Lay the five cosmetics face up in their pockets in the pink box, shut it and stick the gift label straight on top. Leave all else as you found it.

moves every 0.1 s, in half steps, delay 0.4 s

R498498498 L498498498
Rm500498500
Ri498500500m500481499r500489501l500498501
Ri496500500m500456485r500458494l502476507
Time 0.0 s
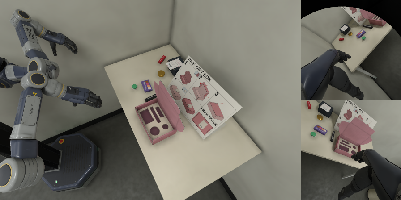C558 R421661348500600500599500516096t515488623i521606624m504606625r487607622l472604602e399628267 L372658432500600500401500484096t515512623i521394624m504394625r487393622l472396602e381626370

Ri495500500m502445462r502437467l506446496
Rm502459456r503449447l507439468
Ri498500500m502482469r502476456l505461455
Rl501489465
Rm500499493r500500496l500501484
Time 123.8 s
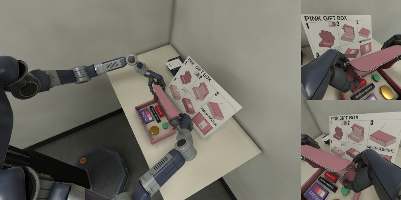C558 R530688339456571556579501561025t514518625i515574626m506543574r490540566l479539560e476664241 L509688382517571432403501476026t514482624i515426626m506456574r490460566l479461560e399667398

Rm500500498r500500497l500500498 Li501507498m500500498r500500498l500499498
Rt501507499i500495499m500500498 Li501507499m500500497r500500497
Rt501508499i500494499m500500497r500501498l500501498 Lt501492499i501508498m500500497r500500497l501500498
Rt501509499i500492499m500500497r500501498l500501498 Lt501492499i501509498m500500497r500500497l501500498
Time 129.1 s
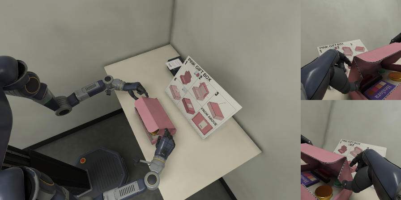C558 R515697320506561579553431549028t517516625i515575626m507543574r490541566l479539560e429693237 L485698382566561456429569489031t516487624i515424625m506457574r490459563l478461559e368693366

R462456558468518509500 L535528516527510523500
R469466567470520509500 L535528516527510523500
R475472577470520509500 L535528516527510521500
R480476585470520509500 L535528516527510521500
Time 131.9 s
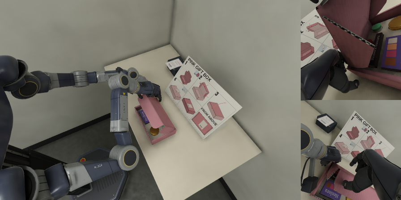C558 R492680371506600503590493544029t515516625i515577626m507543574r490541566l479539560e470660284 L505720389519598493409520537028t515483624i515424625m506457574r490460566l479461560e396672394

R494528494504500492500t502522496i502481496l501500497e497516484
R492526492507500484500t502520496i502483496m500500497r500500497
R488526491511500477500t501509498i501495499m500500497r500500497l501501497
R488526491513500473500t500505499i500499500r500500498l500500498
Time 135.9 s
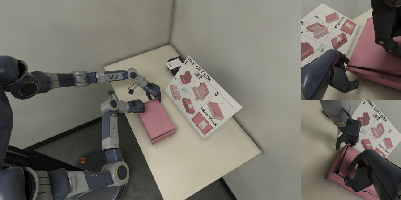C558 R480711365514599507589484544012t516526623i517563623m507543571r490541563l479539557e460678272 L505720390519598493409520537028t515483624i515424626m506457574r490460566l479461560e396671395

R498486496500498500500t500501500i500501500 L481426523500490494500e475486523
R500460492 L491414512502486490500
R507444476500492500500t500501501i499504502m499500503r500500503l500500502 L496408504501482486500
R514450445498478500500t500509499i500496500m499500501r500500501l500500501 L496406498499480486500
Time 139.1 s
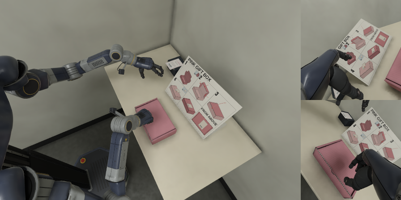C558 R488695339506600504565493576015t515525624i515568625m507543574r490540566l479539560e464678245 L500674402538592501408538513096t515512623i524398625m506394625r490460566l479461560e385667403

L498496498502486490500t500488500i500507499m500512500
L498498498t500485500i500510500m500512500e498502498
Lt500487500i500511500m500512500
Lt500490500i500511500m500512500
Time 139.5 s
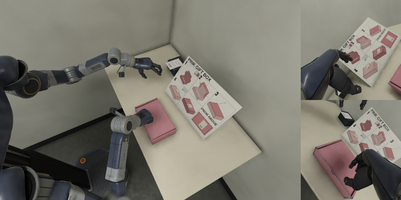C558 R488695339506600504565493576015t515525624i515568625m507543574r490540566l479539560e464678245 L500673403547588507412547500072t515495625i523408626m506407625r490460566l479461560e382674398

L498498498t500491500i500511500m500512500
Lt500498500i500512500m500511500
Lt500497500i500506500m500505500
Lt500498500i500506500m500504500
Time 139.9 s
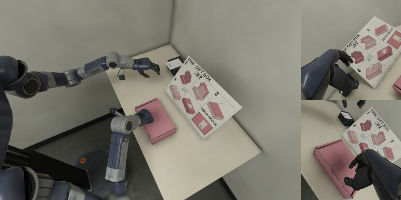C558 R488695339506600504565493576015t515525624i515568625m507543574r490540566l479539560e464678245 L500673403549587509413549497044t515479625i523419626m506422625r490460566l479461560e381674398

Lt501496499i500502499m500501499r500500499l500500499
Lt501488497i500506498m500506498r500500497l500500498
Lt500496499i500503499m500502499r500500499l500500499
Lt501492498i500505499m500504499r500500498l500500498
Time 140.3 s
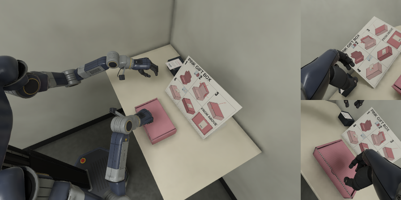C558 R488695339506600504565493576015t515525624i515568625m507543574r490540566l479539560e464678245 L500673403549587509413549497027t515474625i523431626m506433625r490460566l479461560e382674398

Lt501490497i499506499m500505499r500500497l500500497
Lt500506501i500498501m500497501r500500502l500500501
Lr500500502
Lt499511503m500495502l500500502
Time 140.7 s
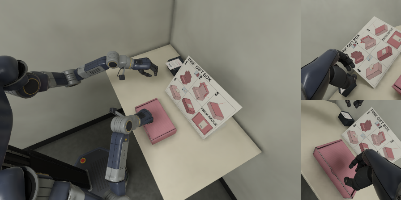C558 R488695339506600504565493576015t515525624i515568625m507543574r490540566l479539560e464678245 L500673403549587509413549497014t515466623i523436624m506437624r490460565l479461558e382674398

Lr500500501l500500501
hold
hold
Le506506492
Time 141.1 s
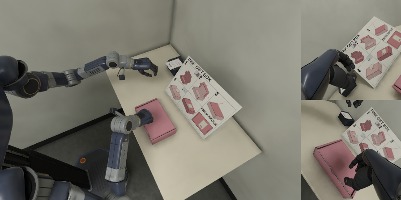C558 R488695339506600504565493576015t515525624i515568625m507543574r490540566l479539560e464678245 L500673403549587509413549497019t515469623i523435625m506435624r490460565l479461559e382674398

Le511518477
Le517524469
Le518524465
Le519520467
hold
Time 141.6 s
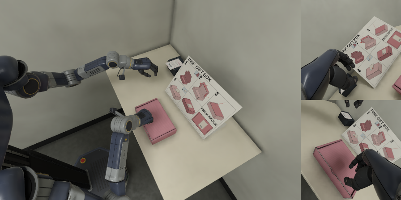C558 R488695339506600504565493576015t515525624i515568625m507543574r490540566l479539560e464678245 L500673403549587510413549497022t515472624i523435625m506435625r490460566l478461559e383676395

hold
hold
B503504500
B511512500
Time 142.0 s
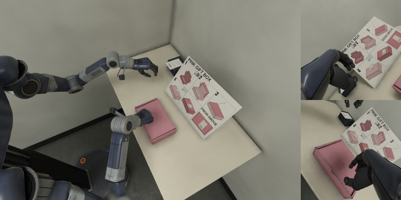C558 R488695339506600504565493576015t515525624i515568625m507543574r490540566l479539560e464678245 L500673403549587509413549497022t515472624i523435625m506435625r490460566l478461559e386680389

B521523500
B530532499
B536539499
B539542500
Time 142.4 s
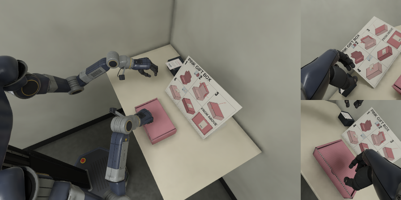C558 R488694340507600505565492576015t515525624i515568625m507543574r490540566l479539560e464678248 L500672403549587510413549497022t515472624i523435625m506435625r490460566l478461559e387680392

B538542500
B535538499
B530532499
B522524500
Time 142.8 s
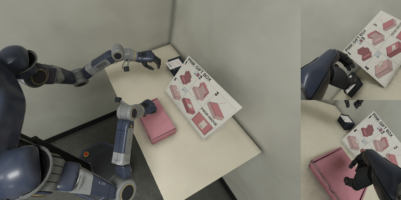C558 R495695360506600504565493576015t515525624i515568625m507543574r490540566l479539560e471678269 L507673424549587509413549497022t515472624i523435625m506435625r490460566l478461559e393680414

B513515500
hold
hold
hold
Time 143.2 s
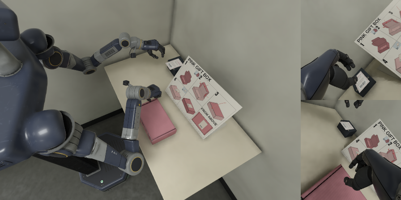C558 R501695381506600504565493576015t515525624i515568625m507543574r490540566l479539560e476678288 L513673445549587509413549497022t515472624i523435625m506435625r490460566l478461559e399680432

hold
hold
hold
hold
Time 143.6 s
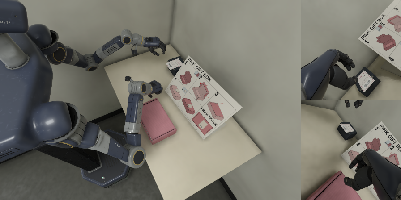C558 R501694383507600504565492576015t515525624i515568625m507543574r490540566l479539560e477678289 L513673447549587509413549497022t515472624i523435625m506435625r490460566l478461559e399680434

hold
hold
hold
Re510492498
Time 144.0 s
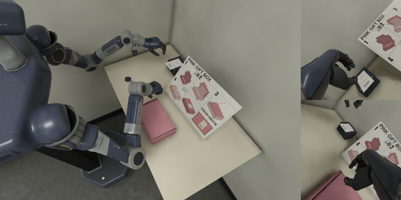C558 R502695384506600504565493576015t515525624i515568625m507543574r490540566l479539560e477678289 L514673448549587509413549497022t515472624i523435625m506435625r490460566l478461559e399680434

Re528474489
Re543456480
Re547446480
Re547442484
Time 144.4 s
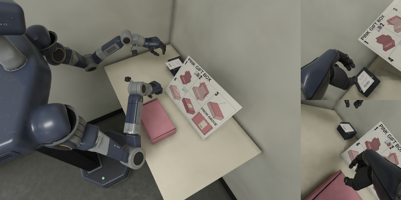C558 R502695383506600504565492576015t515525624i515568625m507543574r490540566l479539560e478677289 L514673447549587509413549497022t515472624i523435625m506435625r490460566l478461559e399680434

Re545438486
Re542434490
Re538434494
Re526454497
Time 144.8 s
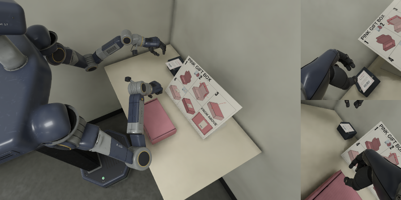C558 R502695383507600504565492576015t515525624i515568625m507543574r490540566l479539560e487666285 L514673447549587509413549497022t515472624i523435625m506435625r490460566l478461559e399680434

hold
hold
R529484469500490500500 L498534502500488490500
R561470439498482500500 L500572506499474480500
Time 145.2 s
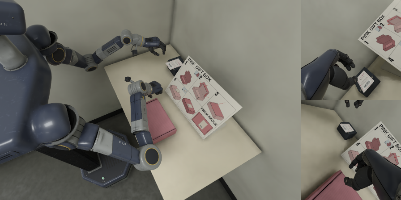C558 R502695383507600504565492576015t515525624i515568625m507543574r490540566l479539560e495653283 L514673447549587509413549497022t515472624i523435625m506435625r490460566l478461559e399680434

R573464427498478502500e493450420 L500586504501470476500
R573464429498478502500e491448428 L500584504501470478500
R569466433500480500500e487456440 L500580506501472478500
R563468439500480500500e486470455 L500576508501474480500
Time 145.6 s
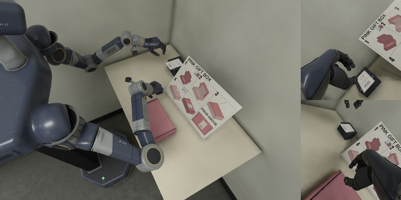C558 R506693379506600504561493579015t515525624i515568625m507543574r490540566l479539560e495650275 L514679448552584512416553491022t515472624i523435625m506435625r490460566l478461559e396686426

R561470437498480502500e484480463 L498554504501482486500
R563472429498478502500e485486469 L496522498
R561474419498478500500e483494471
R552480414498476500500e483500475
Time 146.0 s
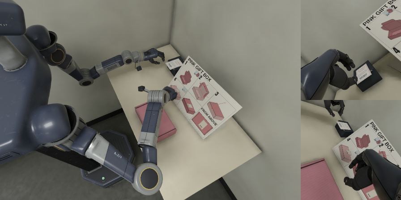C558 R522685364505600504548494588015t515525624i515568625m507543574r490540566l479539560e492640261 L515696450562574525430567474022t515472624i523435625m506435625r490460566l478461559e392693408

R540490410498476502500e483506479
R528502405498476502500e479508477
R502524412498474500500
R475548429498470500500
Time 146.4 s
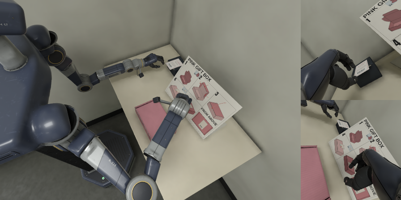C558 R537679347503600503533496594015t515525624i515568625m507543574r490540566l479539560e488638254 L515701450564572529435570471022t515472624i523435625m506435625r490460566l478461559e392694404

R450562462496470502500
R434568495496474502500
R425570517498476500500e476536497
R423568525498478500500e480532499
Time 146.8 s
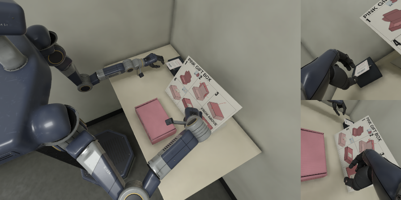C558 R540683328502600503514497599015t515525624i515568625m507543574r490540566l479539560e481643248 L515701450563572529434570471022t515472624i523435625m506435625r490460566l478461559e392694404

R447546518498486500500
R478518507
hold
R498498500
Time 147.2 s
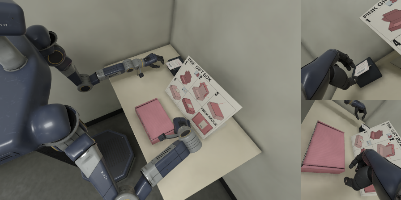C558 R526698327500600502494498600015t515525624i515568625m507543574r490540566l479539560e475652246 L515701450563572529434570471022t515472624i523435625m506435625r490460566l478461559e392694404

hold
hold
hold
R498498502 L496500504
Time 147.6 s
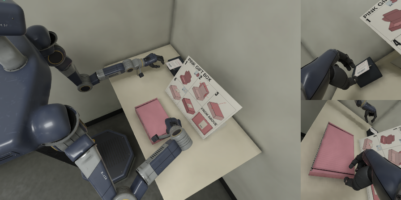C558 R522702328500600501490499599015t515525624i515568625m507543574r490540566l479539560e474653247 L515701450563572529434570471022t515472624i523435625m506435625r490460566l478461559e392694405

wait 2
L504512506504498490500
L510526508507500482500
L514538503509502478500
L516544507511500475500
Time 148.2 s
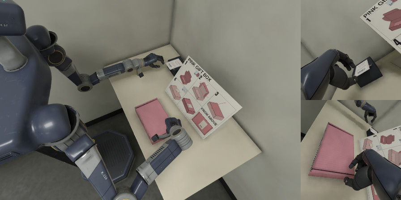C558 R522702328500600501490499599015t515525624i515568625m507543574r490540566l479539560e474653247 L515701451563572529434570471022t515472624i523435625m506435625r490460566l478461559e392694405

L520546505511500475500
L525528513507500482500
L529512519504500490500
L529502519
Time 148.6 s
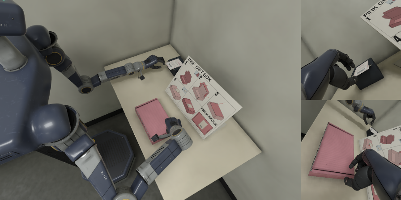C558 R522702328500600501490499599015t515525624i515568625m507543574r490540566l479539560e474653247 L518707452573561532445579475022t515472624i523435625m506435625r490460566l478461559e397694398

L527498515
R496498500 L525498513
L521498511
L510498506
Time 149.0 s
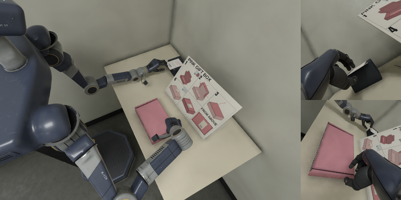C558 R522702328500600501490499599015t515525624i515568625m507543574r490540566l479539560e474653247 L525713455579550535454586479022t515472624i523435625m506435625r490460566l478461559e406691400

hold
hold
Lt500494500i500504500m500505500
hold
